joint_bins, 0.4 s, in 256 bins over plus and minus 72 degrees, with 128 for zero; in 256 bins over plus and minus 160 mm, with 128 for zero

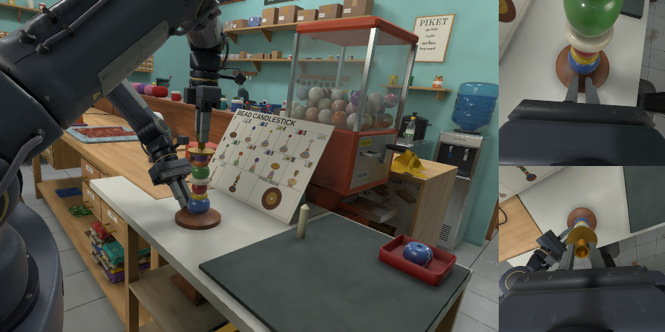R joints -25 56 24 59 -35 84 -114, 514 84 223, 0 0 -100, -27 -96 0, 28. L joints 21 48 13 99 23 32 -111, 506 130 34, 14 -64 -76, -98 -21 0, 13. Torso joints 559. Base. Camera 103 -543 355, 66 71 -26, 75 -66 9

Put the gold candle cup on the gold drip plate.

121 126 112 129 140 124 204 39 128 128 128 128 128 128 128 29 128 128 128 128
